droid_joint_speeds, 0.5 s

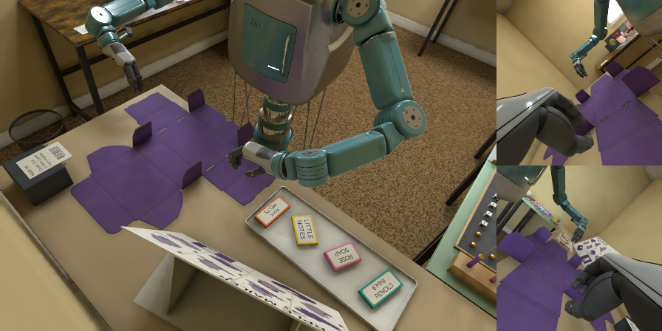R joints 31 52 -25 89 112 -70 -74, 462 -249 103, 8 39 -92, 17 90 39, 22, tips 15 28 125, 21 65 125, 4 65 125. L joints 37 52 -34 90 114 -65 -73, 466 220 103, 6 -39 -92, -15 91 -40, 22, tips 15 -28 124, 21 -65 125, 4 -65 125. Torso joints 312. Base. Camera 924 574 790, -52 -39 -76, -66 74 8

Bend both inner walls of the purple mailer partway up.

[-0.28, 0.11, 0.09, -0.07, 0.10, 0.00, -0.31, 0.77, 0.000, 0.000, 0.000, 0.000, 0.000, 0.000, 0.000, 0.000, 0.000, -0.27, 0.12, 0.07, -0.07, 0.12, 0.00, -0.32, 0.77, 0.000, 0.000, 0.000, 0.000, 0.000, 0.000, 0.000, 0.000, 0.000, -0.001, 0.000, 0.000, 0.000]
